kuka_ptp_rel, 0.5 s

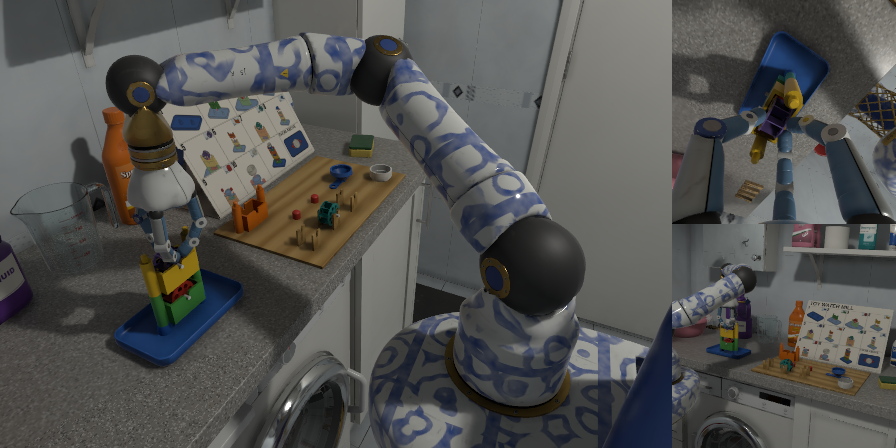R joints 40 62 89 90 117 -88 52, 555 59 143, 3 1 -100, -100 5 -3, 20, tips 0 -32 147, 9 7 145, -9 7 145. Torso joints 573. Base. Camera 74 485 559, 37 -76 -54, -91 -42 -2

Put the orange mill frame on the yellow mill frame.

PTP_REL {A1 3.51, A2 -2.78, A3 3.03, A4 1.71, A5 1.20, A6 -0.23, A7 -1.02}
GRIP(69.6)
SET_thumb({thumb_x 0.0, thumb_y -20.2, thumb_z -0.7})
SET_index({index_x 25.7, index_y 14.4, index_z 1.2})
SET_middle({middle_x -25.8, middle_y 14.3, middle_z 1.3})
